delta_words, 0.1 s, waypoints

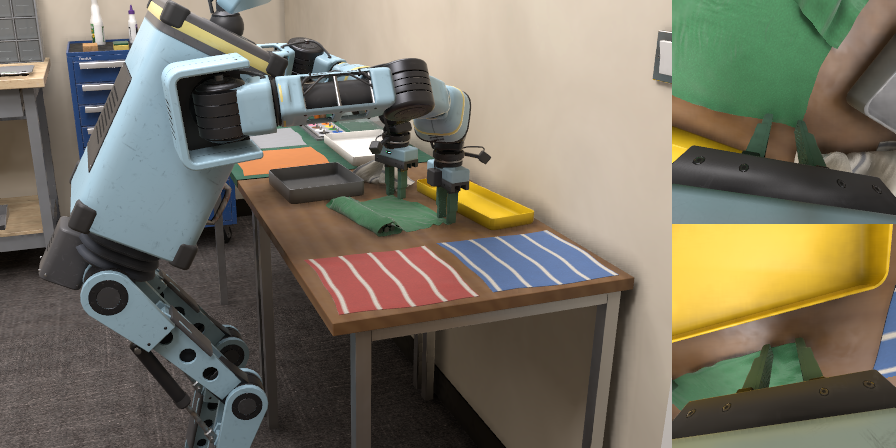R 245 587 1689, 0 100 0, 38 0 -92, 32. L 143 586 1869, 1 100 0, -60 0 80, 32. Base. Camera 1381, 0 34 94, 100 1 0

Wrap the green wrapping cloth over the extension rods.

R down 2 tipaway 0 L down 2 tipaway 0
